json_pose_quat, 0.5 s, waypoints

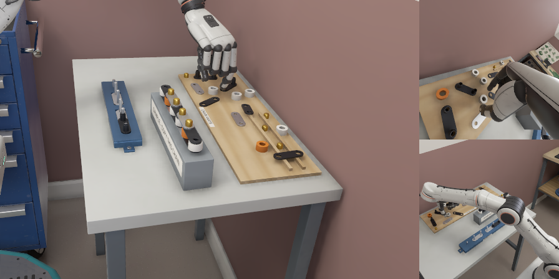R 755 175 902, 0 -1 -100, 50 -87 0, 28, tips 21 32 176, 22 101 178, 9 62 105, -14 57 93, -30 55 84. Base. Camera 373 -928 1392, 28 81 -51, 96 -28 8
{"arm": {"position": [0.755, 0.175, 0.902], "rotation": [0.003, 0.966, 0.257, -0.002], "gripper": 0.028, "thumb": [0.021, 0.032, 0.176], "index": [0.022, 0.101, 0.178], "middle": [0.009, 0.062, 0.105], "ring": [-0.014, 0.057, 0.093], "little": [-0.030, 0.055, 0.084]}, "base": [0.000, 0.000, 0.000]}

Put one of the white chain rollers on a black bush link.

{"arm": {"position": [0.755, 0.176, 0.884], "gripper": 0.021, "thumb": [0.021, 0.036, 0.176], "index": [0.021, 0.096, 0.178], "middle": [0.009, 0.063, 0.105], "ring": [-0.014, 0.058, 0.094], "little": [-0.029, 0.055, 0.084]}}
